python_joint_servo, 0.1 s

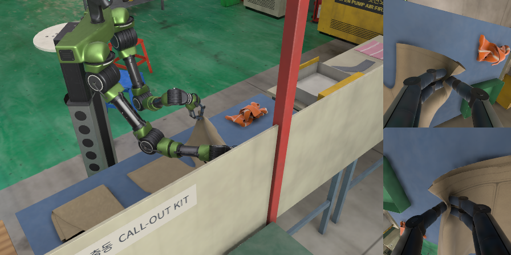R joints 22 30 72 58 -74 122, 705 -318 121, 22 35 -91, -76 -53 -39, 0, tips 0 -7 146, 12 10 146, -12 10 146. L joints -45 12 112 -64 -98 -120, 509 7 196, 35 20 -92, 70 59 40, 0, tips 0 3 143, 12 -9 145, -12 -10 146. Torso joints 628. Base. Camera 606 -1665 1367, -7 80 -60, 100 6 -4
right.servo_j([0.387, 0.521, 1.261, 1.004, -1.295, 2.134])
right.gripper.move(0.000)
right.move_thumb(0.000, -0.007, 0.146)
right.move_index(0.012, 0.010, 0.146)
right.move_middle(-0.012, 0.010, 0.146)
left.servo_j([-0.788, 0.217, 1.949, -1.109, -1.712, -2.094])
left.gripper.move(0.000)
left.move_thumb(0.000, 0.003, 0.143)
left.move_index(0.012, -0.009, 0.145)
left.move_middle(-0.012, -0.010, 0.146)
torso.move(0.628)
base.move(0.000, 0.000, 0.000)

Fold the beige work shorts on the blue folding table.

right.servo_j([0.388, 0.520, 1.263, 1.005, -1.295, 2.133])
right.move_thumb(0.000, 0.028, 0.122)
right.move_index(0.012, -0.016, 0.132)
right.move_middle(-0.012, -0.016, 0.132)
left.servo_j([-0.789, 0.217, 1.950, -1.110, -1.713, -2.094])
left.move_thumb(0.000, -0.025, 0.123)
left.move_index(0.012, 0.015, 0.133)
left.move_middle(-0.012, 0.015, 0.133)
base.move(-0.001, -0.001, 0.002)
